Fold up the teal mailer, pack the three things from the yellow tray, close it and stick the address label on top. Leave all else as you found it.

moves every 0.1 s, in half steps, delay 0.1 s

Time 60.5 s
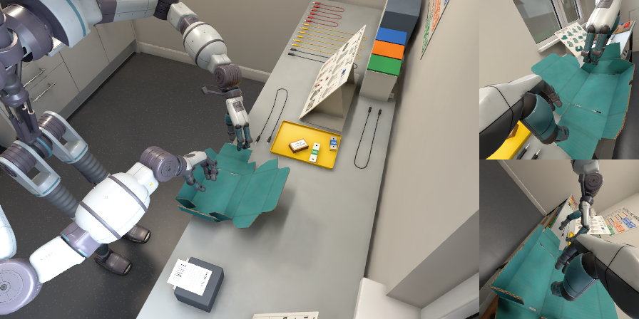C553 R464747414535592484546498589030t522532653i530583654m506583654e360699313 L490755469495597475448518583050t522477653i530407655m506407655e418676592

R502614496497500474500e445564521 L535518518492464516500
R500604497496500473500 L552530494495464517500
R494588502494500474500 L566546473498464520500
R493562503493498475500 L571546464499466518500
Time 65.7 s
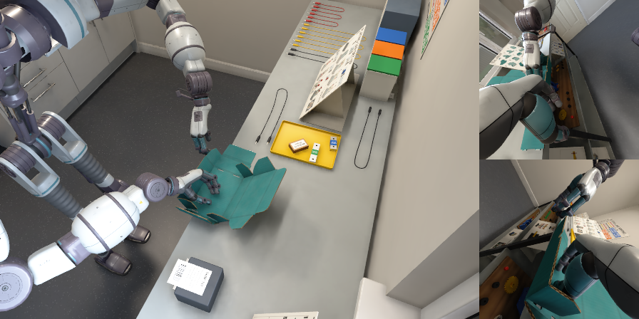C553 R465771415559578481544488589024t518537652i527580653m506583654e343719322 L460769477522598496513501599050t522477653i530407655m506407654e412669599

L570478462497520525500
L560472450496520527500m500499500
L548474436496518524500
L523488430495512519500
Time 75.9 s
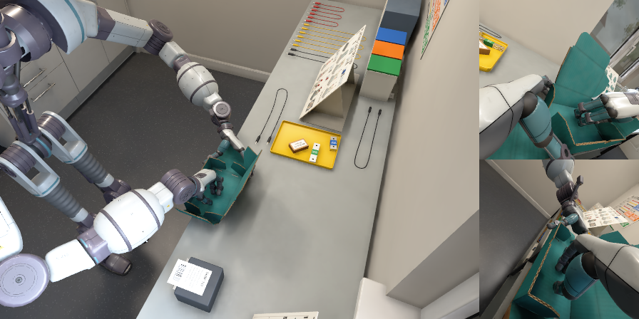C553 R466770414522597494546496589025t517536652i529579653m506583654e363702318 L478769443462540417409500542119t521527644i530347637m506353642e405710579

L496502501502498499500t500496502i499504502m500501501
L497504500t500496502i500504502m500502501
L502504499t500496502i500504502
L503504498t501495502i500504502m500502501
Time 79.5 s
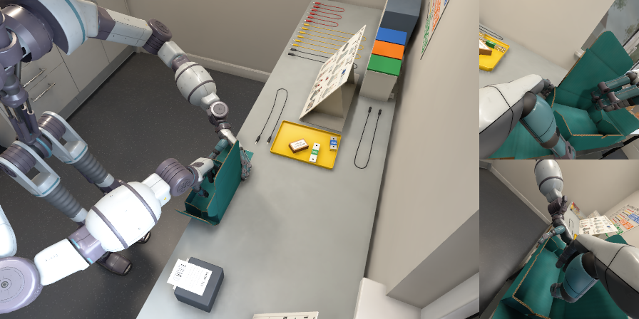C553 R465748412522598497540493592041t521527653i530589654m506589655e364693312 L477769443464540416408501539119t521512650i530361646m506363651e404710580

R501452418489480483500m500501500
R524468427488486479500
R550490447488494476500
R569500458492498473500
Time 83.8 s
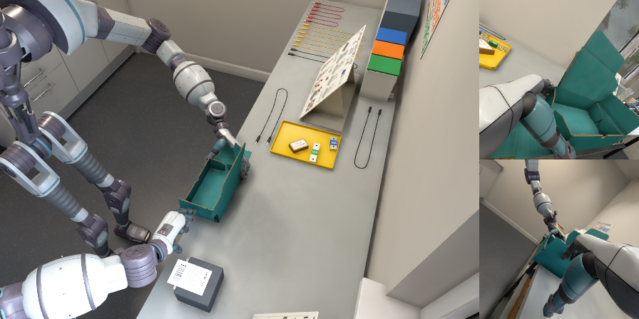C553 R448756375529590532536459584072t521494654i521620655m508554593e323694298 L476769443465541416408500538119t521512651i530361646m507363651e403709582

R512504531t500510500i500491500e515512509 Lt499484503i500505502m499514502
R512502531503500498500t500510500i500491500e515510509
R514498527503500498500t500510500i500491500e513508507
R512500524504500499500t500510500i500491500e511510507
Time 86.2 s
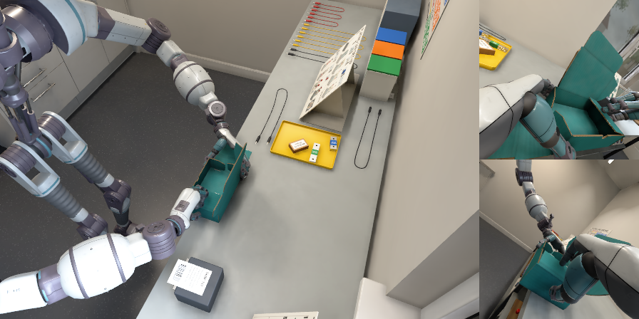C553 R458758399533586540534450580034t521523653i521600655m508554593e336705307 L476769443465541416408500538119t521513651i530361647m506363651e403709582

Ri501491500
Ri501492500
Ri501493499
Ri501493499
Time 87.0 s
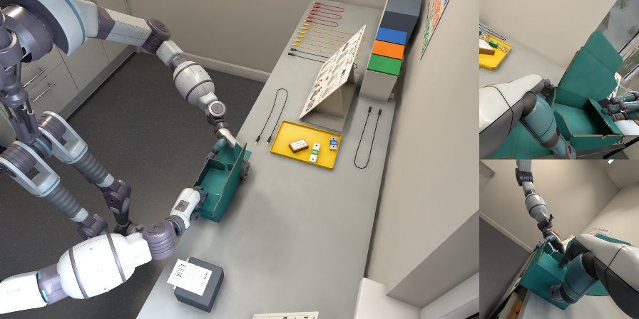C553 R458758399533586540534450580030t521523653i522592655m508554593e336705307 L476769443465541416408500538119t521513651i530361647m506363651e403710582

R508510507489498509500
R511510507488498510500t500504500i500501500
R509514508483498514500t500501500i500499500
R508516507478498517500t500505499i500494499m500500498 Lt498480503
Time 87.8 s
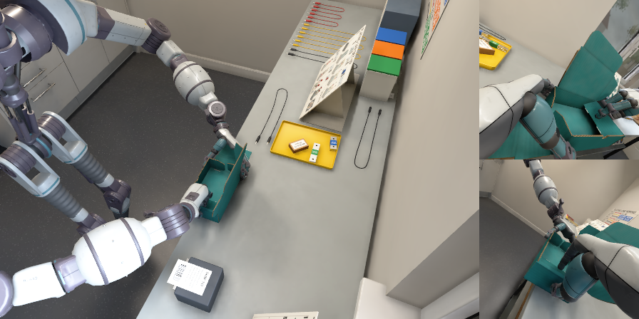C553 R459763400514597518539478589020t521529653i523585654m508554590e352693306 L476769443465541416408500538119t522514650i530361646m507362651e402709582

R503514500469498525500m500500499 Li500499499m500499499
R503512500469498525500i500497500 Lt499501499i500499499m500499499
R502508499477500519500t501502500 Lt499502499i500498499m500498499
R500504497488500507500t500502500i500497499
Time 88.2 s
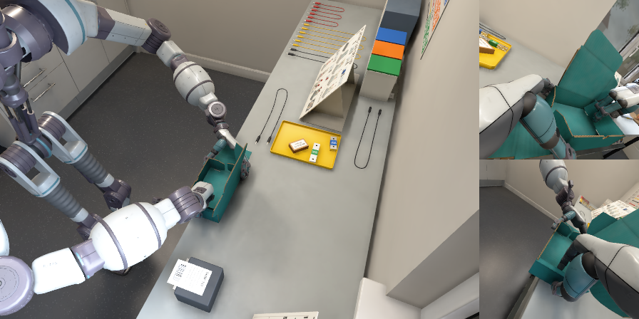C553 R459766399498600498539503592015t521533652i523584654m508554588e365686309 L476769443465541416408500538119t521516649i530358644m507360650e403710581

R499502496500500500500t500503500i500496499 Li500500499
R498502497503500498500i500497500
R498502497503500498500t500503500i500497500 Lt500499500m500501500
R499502498503500498500t501504500i501495500m500500499 Lt500498500
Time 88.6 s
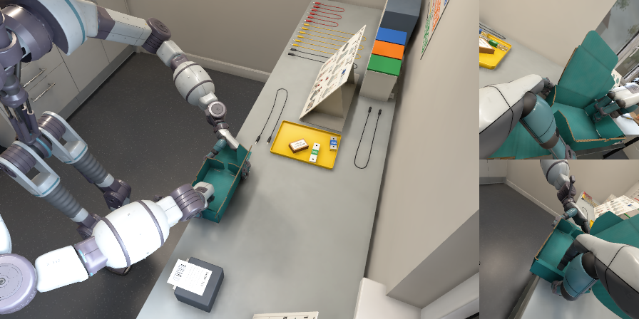C553 R459766399497600496540504592013t521535652i523583654m508554588e367685309 L476769443465541416408500538119t521518648i530357643m507359649e403709582

R499504498503500498500t501505499i501493499
R498502497503500498500t501506499i501492498m500500498 Li499501501
R498502497503500498500t500507499i501491498
R499502496505500496500t500508498 Lt500498501
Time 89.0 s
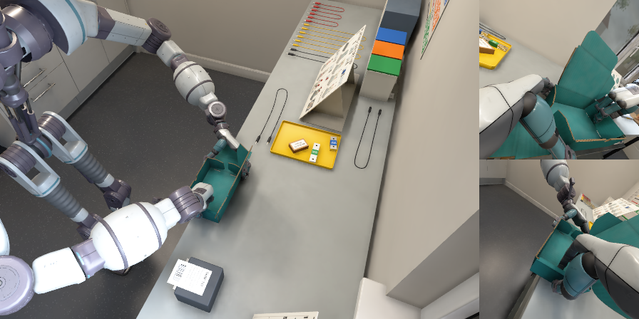C553 R459766398499600498540502592009t522537652i523579654m509554587e365686309 L476769443465541416408500538119t521518648i530357643m507359649e403709582

R499502496t500509498i501492498m500500499 Li500502501m499500500
R499502496503500498500t501510497i501492498 Lt500497501
R499502498506500495500t501511497i501492498m500500499
R498500497511500494500t501512497i501492498m500500499 Li500502501m500501500
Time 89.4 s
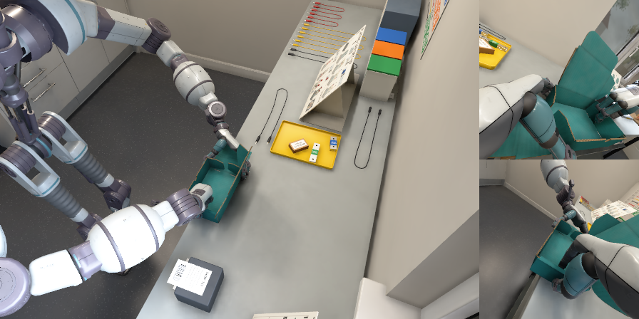C553 R459766398502600501539498592004t522539652i524574653m509555585e363686308 L476769443465541416408500538119t521517648i530357643m506359649e403709582

R496500495514500492500t501513497i501493498m500500499 Li500503501
R498498497514502492500t501514497i501492498m500499499
R499498498512502490500t501514496i502491497e473510491 Lt500497501
R499496498512500490500t501514496i502489497m500500499
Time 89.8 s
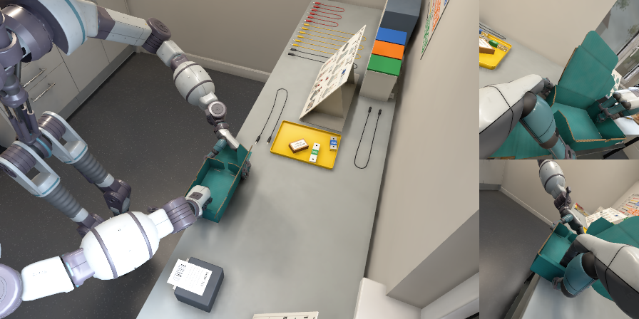C553 R458766397506599508540490591000t522543652i524572653m509555584e358689306 L476769443465541416408500538119t521518648i530358644m506360649e403709582

R498496497514500489500t501516495i502488496m500500499 Lt500496501
R498498497515500490500t501516495i501488496m500500498
Rt501517494i501488496
R500500500505500496500t502518494i502487495
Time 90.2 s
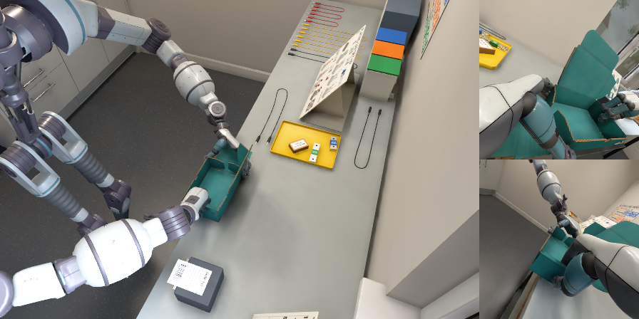C553 R458765397513598517539479590000t522545651i525570653m509555582e353691305 L476769443465541416408500538119t521517648i529358643m506359649e403709582

R501498502t502518494i503485495m500500499 Li501503502m501501501
Rt502519493i503484494
Rt502520492i503482493m500501499
R500500503498500501500 Lt501496501
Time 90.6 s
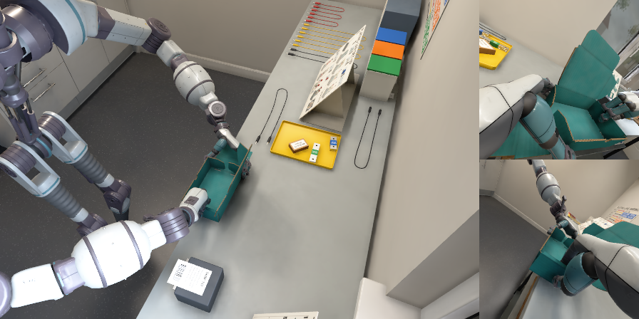C553 R458765397514597518539478590000t523546652i525570653m509555581e351692305 L476769444465541416408500538119t520517648i530358644m507359649e403709582

R502502503489500509500t502516495i502487495m500500498 Lm500501500
R504502505480498516500t502513496i502490496 Lt501496502
R505502503475498520500t501511496i501492497m500500499
R504506505475498520500t501510497i501493498e558464512 Lt501496502
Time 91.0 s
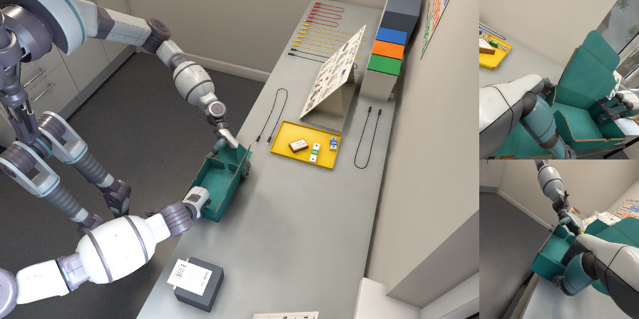C553 R458766397506600508539491591000t523545652i525570653m509555579e358688306 L476769443465541416408500538119t521517648i530358644m506359649e403709582

R501510502482500512500t501509497i501494498
R500514500i500495499 Lt501496501
R498520497t501509498i500496499 Li500502501
R498522497t501507498 Lt501497501
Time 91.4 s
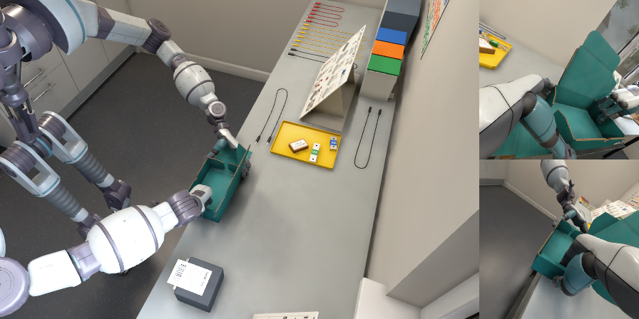C553 R458767397501600500540500592000t522545652i524570654m509556579e363685307 L476769443465541416408500538119t521516649i530358644m506359649e403709582

R498524497 Lt501498500i500502500
R499526498 Lt501499500
R498528497t500507498i501495498
R498530497 Lm499502500
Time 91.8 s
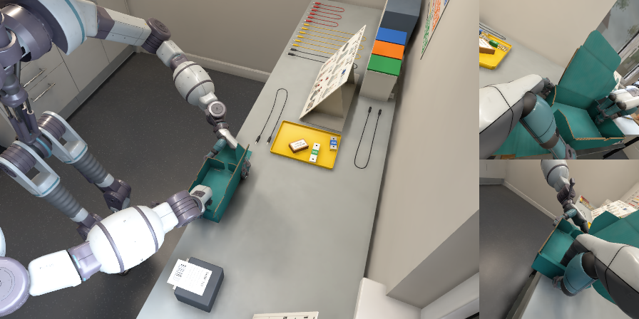C553 R459768397501600500540500592000t523544652i525570653m509557576e363686308 L476769443465541416408500538119t522516648i530358644m506359649e403709581

Rt500507498 Lt500500501
Rm500499503 Lt499500500
R496528495
Lt500501499
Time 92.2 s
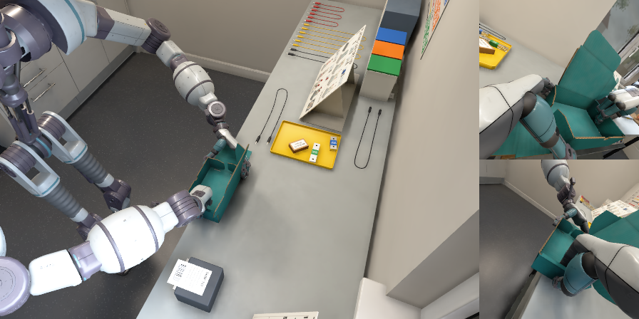C553 R459768397502600499539500592000t523543652i525569653m509557575e364686308 L476769443465541416408500538119t522516649i530358644m506359649e403710581

Lt500501500
Li499502501
hold
Lm500502501
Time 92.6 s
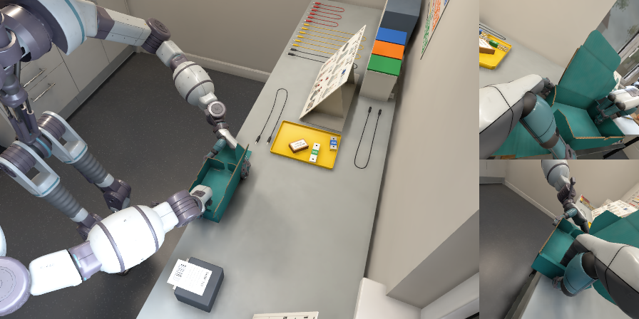C553 R459768397502600499539500592000t522543652i525569653m509557575e364686308 L476769443465541416408500538119t521517648i530359644m506360649e403710581

Li500501501
R498518497t501515496i502490497m500499504
R499502498t501520493i502485494 Li500501501
R500498500 L500500500
R497498502t502521493i503484494 L497498500
R494498502501500502500m500500502 L494498502t500499500
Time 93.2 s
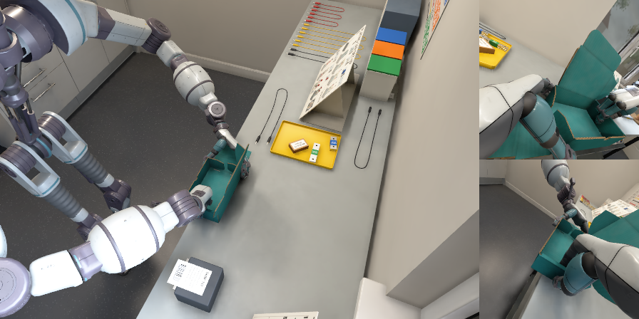C553 R459768397501600499539500592000t522544652i525568653m509556577e364686308 L476769443465541416408500538119t521517648i530359644m506361649e403709582

R493500503t502520493 L491502505m501500500
R493500501509500495500t500509497i501492497m500500501 L493502503t499504498i500495496m500494496
R492500496522500485500t500499500i499500500m500499500 Lt502514493i500488492m500490493
R493502491523500484500m500499500 Lt500519491i500483487m500490492
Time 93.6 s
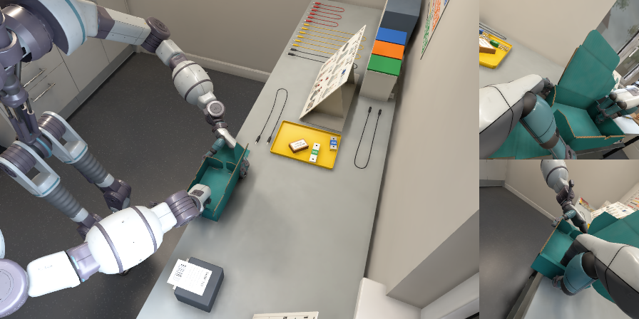C553 R457767398503600503539496592000t523544653i525569653m509556578e362686307 L474769444465541416408500538119t521520647i530356642m506357647e402709583

Rt500500499i500501500 Lt500512493i500489491m500492493
Rt500500499i500501499 Lt499505496i500496497
Rt500499499i500502499 Lt500502498i500501501
Rt500495500i499506500m500500501 Lt500501499i500502503
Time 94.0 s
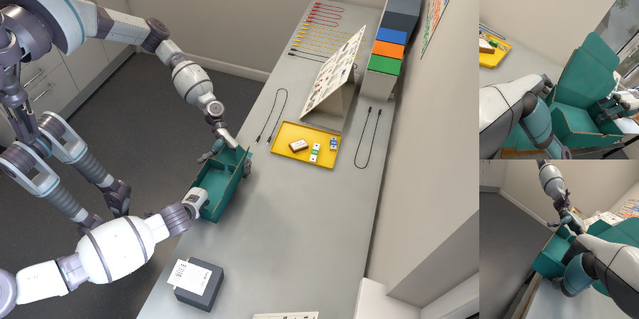C553 R457767397509599511539486591001t522541652i525571653m509556577e355690306 L474769444465541416408500538119t522536639i530343632m506348639e402709583

Rt499490500i498511501m500500503 Li500503503
R497478500t499492501m500500507e502484493 L499502498500498500500i500503503
R499446498t499498501i499504501m500499512e503466485 Li500503502
R502424503498502497500t500500501i500502501 Li500503502
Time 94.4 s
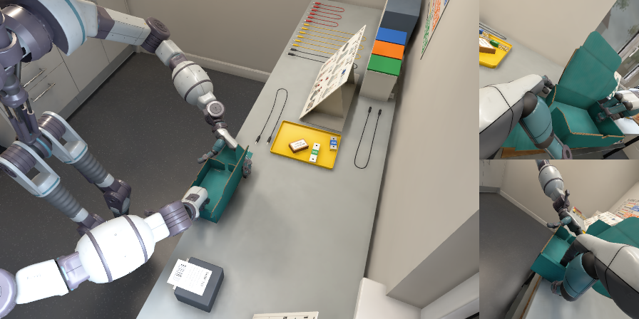C553 R457764397509599511539486591015t521533653i523581654m509555583e355689305 L474769444466541415407500538119t521537638i530346636m506347639e401709583

R502430509496504495500m500502505
R504448517494508492500i500501500m500500503
R507466525494512487500
R515492544494514487500
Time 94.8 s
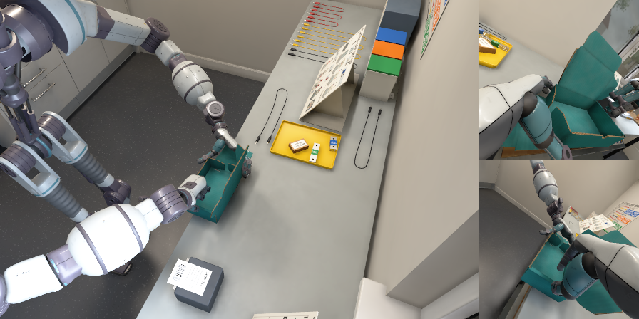C553 R458751399513599508542487590015t521533654i523583655m509555591e356682302 L474769444466541415407500538119t522537638i529348638m506347639e401709582

R526516561495514491500m500500501
R532546562495510504500 L511496527e497490510
R531572542495508517500 L531490565500502500500e490480523
R523582520495504519500e548524541 L541482583503506498500e498466530
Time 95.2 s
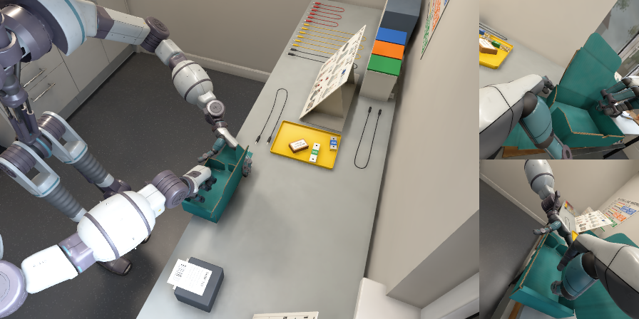C553 R463756410516599503549490587015t521533654i523583655m509555593e362686307 L475769447466541415407500538119t522537638i530348638m506347639e401709583

R513574510497502512500e532522531 L534478575508512494500e513458526
R505558503499502506500 L525472554512520490500e531448519
R500550500 L518470539517528489500
R499534498500500500500 L514470530518532488500
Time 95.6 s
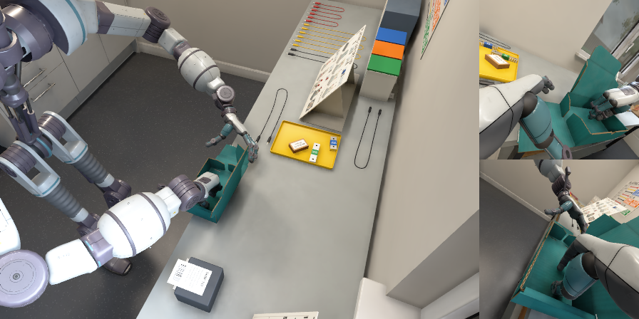C553 R465769412507600501552495586015t521533653i523583655m509555593e369690314 L482764461460548422412502547119t522537638i530348638m506347639e403701588

R499530498 L515472532521532488500
Rt500499500 L517476530523530487500
L516472526520530484500
Rt501498500 L509476521519528482500
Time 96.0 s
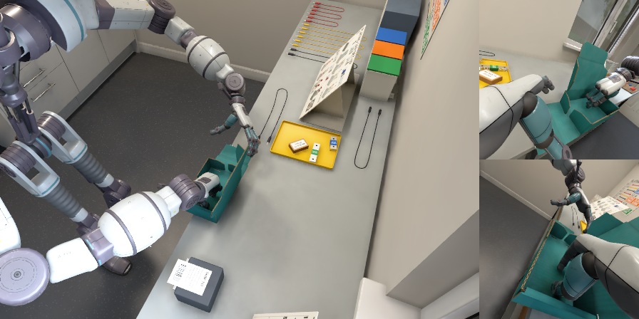C553 R465770412506600500552497586015t521533653i523583655m509555593e370690315 L483759468450562440424501565119t522537638i530349638m506347639e411691589

Rt501499501 L504476515518528478500
L502478512517526476500
Rt501501501i500497500 L500478510516526475500
Rt501506499i501493498m500500496 L500480510516526475500
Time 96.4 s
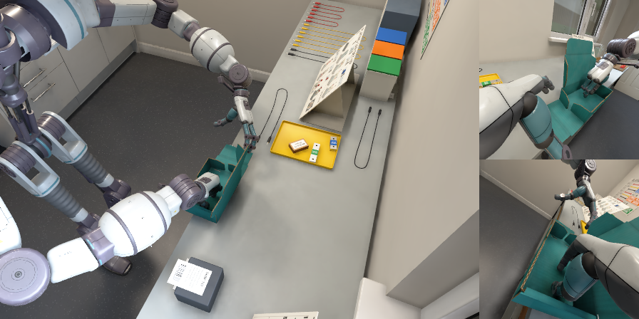C553 R465770412506600499552498586015t521533652i523583655m509555593e370690315 L483755472451576458438503578119t522537638i530349638m506347639e415685590

Rt501509498i501489497 L500478510517526476500
Rt501507499i501494499m500500496 L500482510518526475500
R500526500t500497502i499508502m499500503 L497482510517526476500
Rm500499504 L497482510516524475500
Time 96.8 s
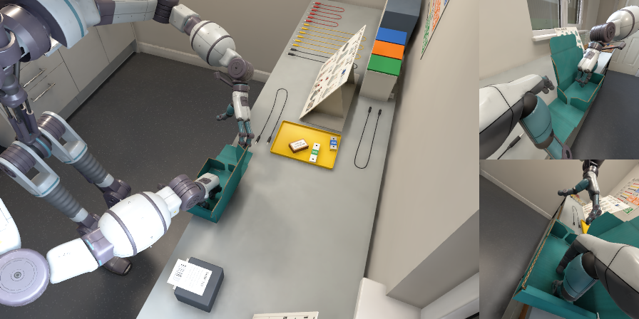C553 R465770411506600499552498586008t521536652i524574653m509555588e370690315 L483752475460588476453503588119t522537638i530349638m506347639e418680590

Rt500496502m500500503 L499482511516524475500
Rt500496502m500500501 L501486507512520480500
L502494503
Rt501497501
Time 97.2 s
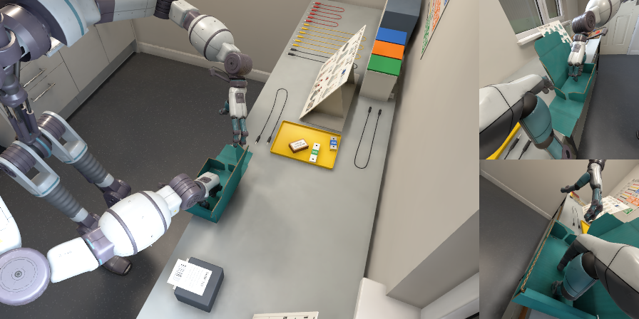C553 R465770412506600499551498586015t521533653i523583655m509554592e370690315 L482749478471595489467501595119t522537638i530349638m506347639e419676592

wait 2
Rt501496501
hold
L503500498
hold
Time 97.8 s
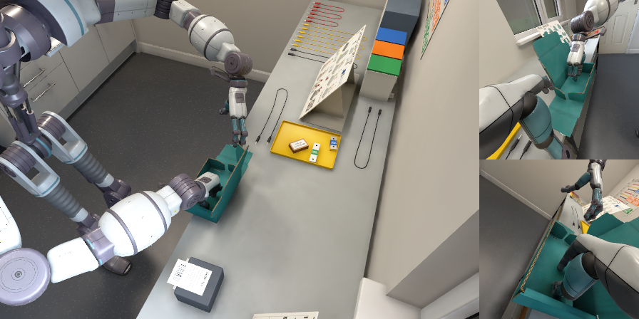C553 R465770412506600499551497586015t521533653i523583655m509554593e370690315 L482749478471595490468501595119t522537638i530349638m506347639e419676591

L503500498
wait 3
Lt500499501i500501502m500503501
Rt501496502 Lt500494505i497506507m499518505
Lt502488509i494513511m500570494
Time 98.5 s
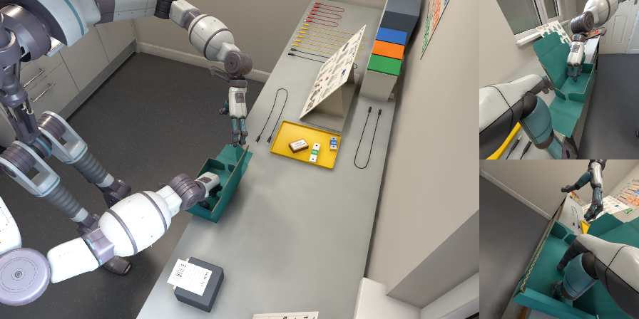C553 R465770412506600499551497586015t521533653i523583655m509554593e370690315 L482748478471595490468501595119t522536638i529349638m506348639e419676591

Lt499482511i493513509m502586469
Lt499483508i495516508m503565454
Rt501495501 Lt501489505i498511505m503527466
Lt500495502m501507486
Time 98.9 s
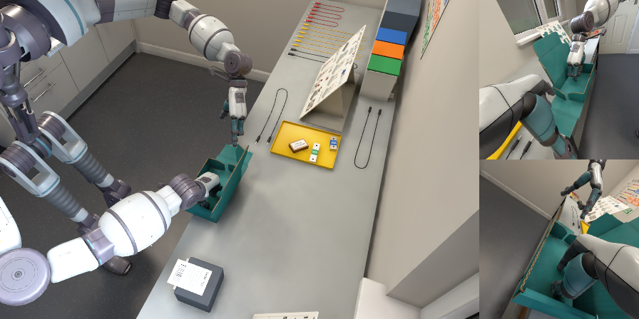C553 R465770412506600499551497586015t521533654i523583655m509554593e370690315 L482748478471595489468501595098t521518650i522363650m507437612e419676591

Lm500503493
Lt499495501i500501500m500502495
R498532497 L502500493499504493500t500492501i500504501e502492503
R498534497t501495500 L502494486495512481500t500490501i500507502m500501498
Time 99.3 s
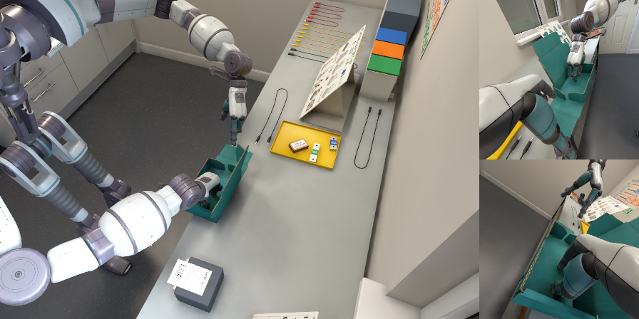C553 R465770412506600499551497586015t521533654i523583655m509554593e370690315 L482748478471595489468501595084t521512652i522371653m508445595e419676591

R498536497 L502490480492518471500t500490500i500509501
L503488478491518466500t500490500i500510501
R498534497 L501490479491518466500t500490500i500510500
L503490478491518466500t500489500i500510500
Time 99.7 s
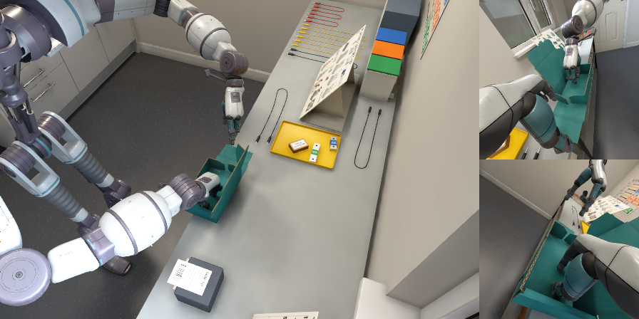C553 R465770412506600499552498586016t521532652i523583655m509554593e371691315 L483746475487598488478510597065t521499653i522382655m508446593e418674593

Rt501496502 L503490478491520466500t500489500i500510500
L504490476491520466500t500489500i500510500
L504488476491518466500t500489500i500510500
L505490478491518466500t500492500i500510500
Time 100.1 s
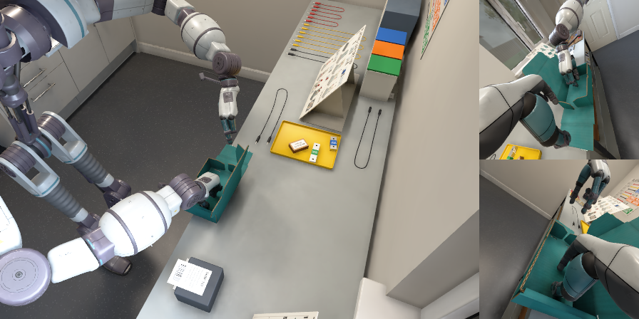C553 R465770412506600499552498586016t521533653i523583655m509554593e371691315 L483744470509598482495519598045t521486653i522395655m508446593e416673595

L507494477488518469500t500498500i500505500
L509502473485518471500t500499500i500505500
Rt501495502 L511514468480518472500
L512522467476518473500t501491499i501510499m500500497e484548490
